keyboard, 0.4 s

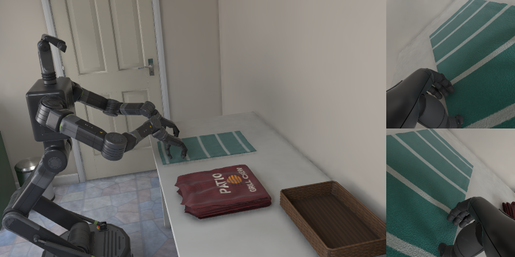R -143 840 1695, 3 100 0, 98 -3 20, 45, tips 15 17 124, 21 77 125, 4 76 125, -12 78 122, -28 80 109. L -190 839 1927, 3 100 1, -98 3 -20, 45, tips 15 -17 125, 21 -77 125, 4 -77 125, -12 -78 122, -28 -79 109. Base. Camera 1667, -2 38 93, 100 7 0

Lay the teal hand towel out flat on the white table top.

R> f6 x1 L> f7
